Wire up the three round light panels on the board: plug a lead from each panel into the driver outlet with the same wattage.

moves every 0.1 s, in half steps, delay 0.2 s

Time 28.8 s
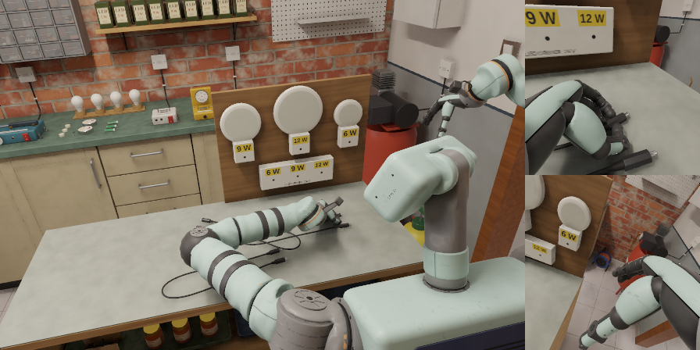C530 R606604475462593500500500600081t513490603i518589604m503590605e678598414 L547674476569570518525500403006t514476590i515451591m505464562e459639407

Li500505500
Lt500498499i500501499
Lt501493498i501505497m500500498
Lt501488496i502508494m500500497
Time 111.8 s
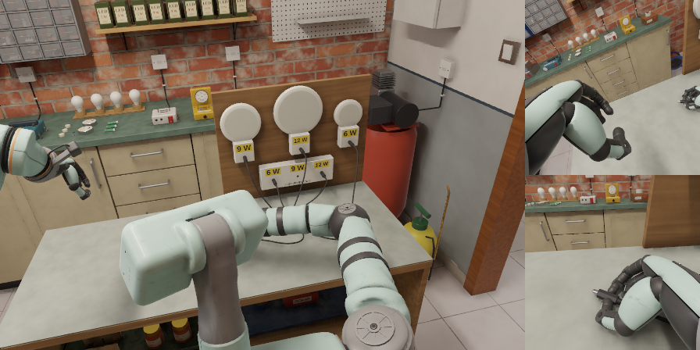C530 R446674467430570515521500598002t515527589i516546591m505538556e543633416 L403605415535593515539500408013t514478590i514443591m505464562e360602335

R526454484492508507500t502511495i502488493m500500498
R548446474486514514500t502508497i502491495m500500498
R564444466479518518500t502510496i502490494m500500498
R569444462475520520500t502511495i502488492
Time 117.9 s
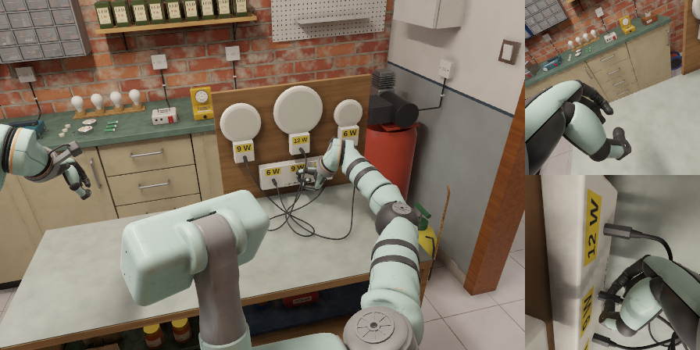C530 R520655504415524548526596499002t512528590i515546593m505538553e565630411 L404604415535593515539500408013t514478590i514443591m505464562e360602335

hold
hold
R497498499
R500498494
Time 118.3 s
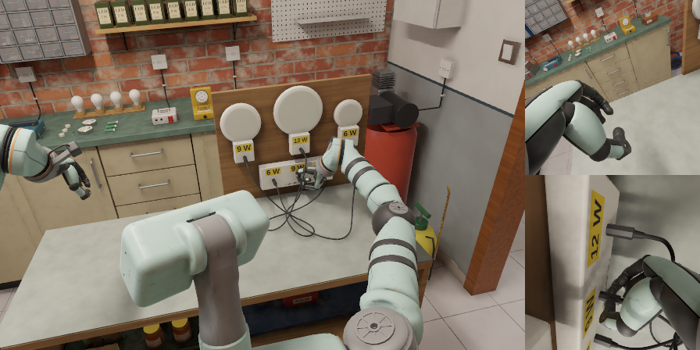C530 R520655504416524548526596499001t512528590i516546593m505538553e565630411 L404604415535593515539500408013t514478590i514443591m505464562e360602335

R500498494
hold
hold
Rt503510495i502490494
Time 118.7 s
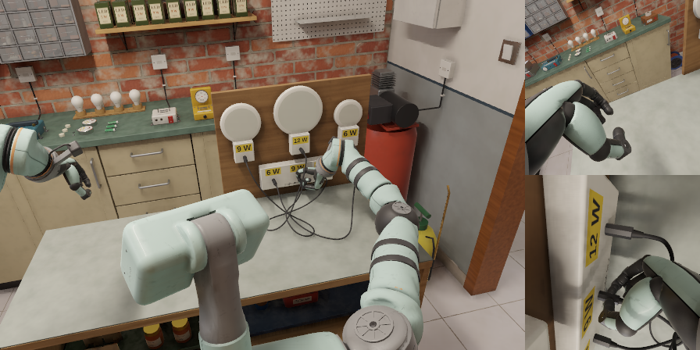C530 R520655504416524548527596499002t513528591i516546593m505538553e567630410 L404605416535593515539500408013t514478590i514443591m505464562e360602334

R499498496t499500500i500499500
Rt500499500i500501500
Rt500499500i500502500
Rt500498500i500502500
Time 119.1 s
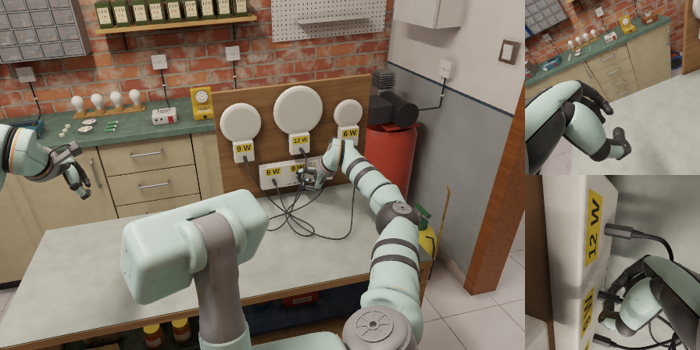C530 R520655504416524548527596499004t512526591i515546593m505538553e567630410 L404604415535593515539500408013t514478590i514443591m505464562e360602334

Rt500497500i500503500
Rt500492501i499511499m500499504
Rt501492500m500498506
Rt501496500i499507499m500499507
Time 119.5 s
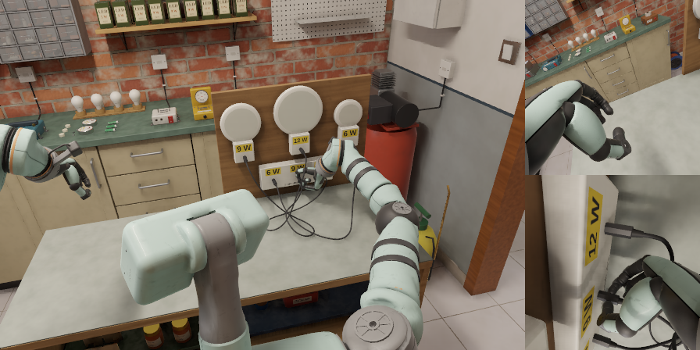C530 R519656504415524548527596499009t512522591i515551593m505538553e567630410 L404604415535593515539500408013t514478590i514443591m505464562e360602334

Rt501502499m500500505
R504496494m500501504
R509494490i500499500m500500503
R516492486m500500502
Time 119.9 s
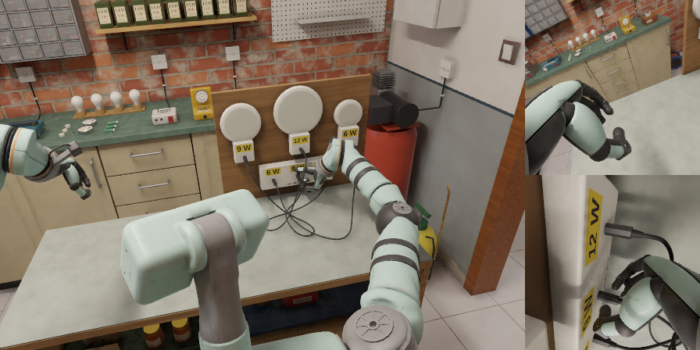C530 R520655504415524548527596499015t513520591i514558592m505537560e567630410 L404604415535593515539500408013t514478590i514443591m505464562e360602334

R525490482t501501500
R531482469
R536472446
R538466430
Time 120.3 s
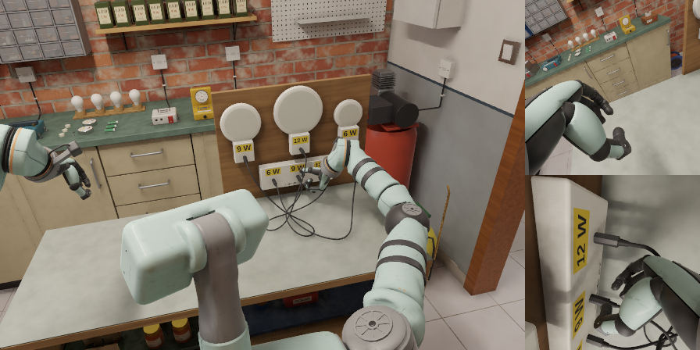C530 R525654500416524548527596499013t514522590i514557592m505536562e574630407 L404604415535593515539500408013t514478590i514443591m505464562e360602334

R537462422
R537464420
R535464421
R535462423
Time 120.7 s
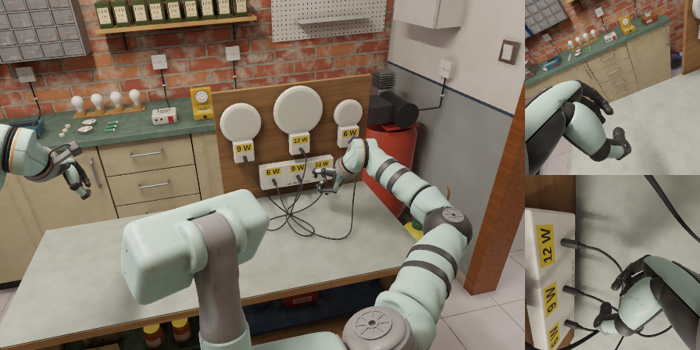C530 R533646484416524549527596499013t514522590i514557592m505537562e591625394 L404604415535593515539500408013t514478590i514443591m505464562e360602334

R535462423
R533464428
R527470441
R518480461
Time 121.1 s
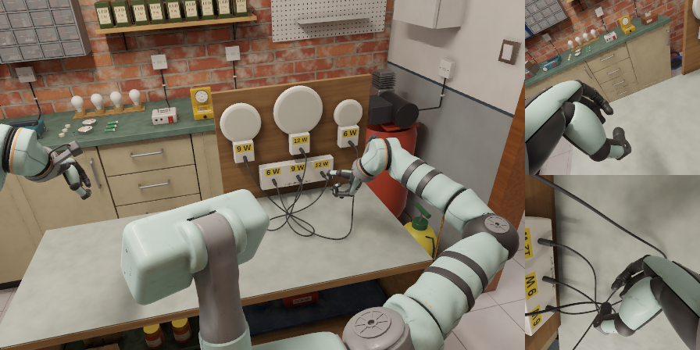C530 R540639467416524549527596499013t514522590i514557592m505537562e602620380 L404604415535593515539500408013t514478590i514443591m505464562e360602334

R506490483
R500496496
hold
hold
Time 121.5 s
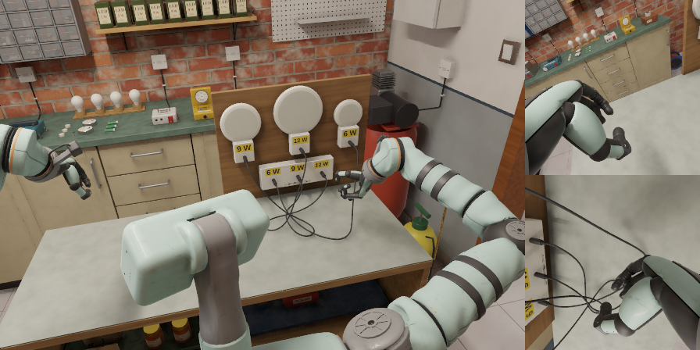C530 R543637463416524548527596499013t514522590i514557592m505537562e604618375 L404604415535593515539500408013t514478590i514443591m505464562e360602335

hold
hold
hold
hold
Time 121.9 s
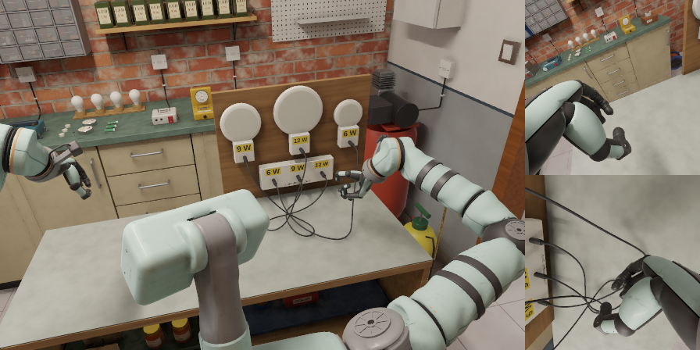C530 R543637463415524548527596499013t514522590i514557592m505537562e604618375 L404604415535593515539500408013t514478590i514443591m505464562e360602334

hold
hold
hold
hold
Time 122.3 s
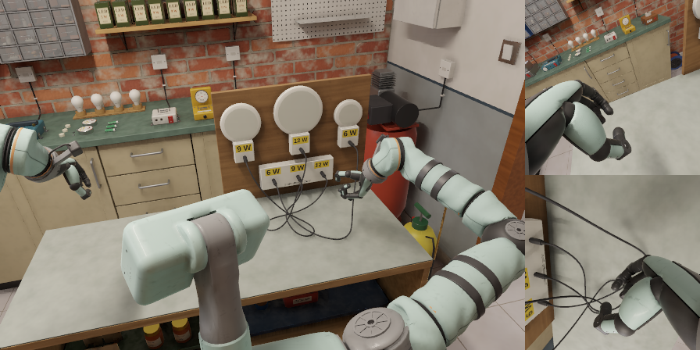C530 R543637463415524548527596499013t514522590i514557592m505537562e604618375 L404604415535593515539500408013t514478590i514443591m505464562e360602334

hold
hold
hold
hold
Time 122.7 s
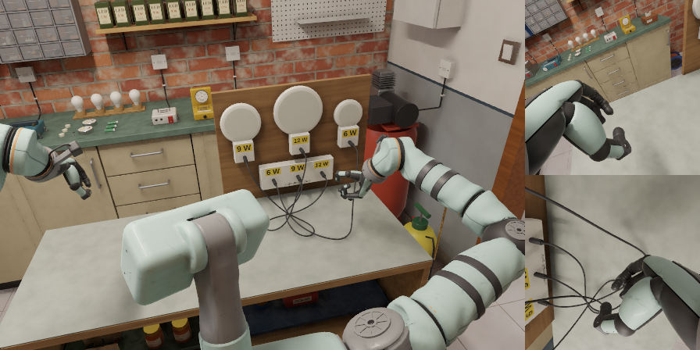C530 R543637463415524548527596499013t514522590i514557592m505537562e604618375 L404604415535593515539500408013t514478590i514443591m505464562e360602334

done
